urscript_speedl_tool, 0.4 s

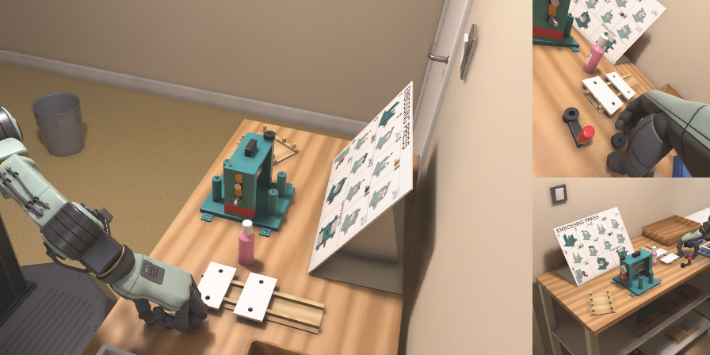R -138 755 550, 0 100 0, 100 0 0, 45, tips 19 24 149, 31 88 150, 8 89 150, -13 49 80. Camera 774, 3 61 79, 100 -5 0

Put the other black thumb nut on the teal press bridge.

speedl(in_tool([0.000, 0.000, 0.000, 0.00, 0.00, 0.00]), a=5)
rq_move(175)
set_thumb([0.000, 0.011, 0.000])
set_index([0.001, -0.007, 0.000])
set_middle([0.000, -0.011, 0.000])
set_ring([0.000, 0.000, 0.000])
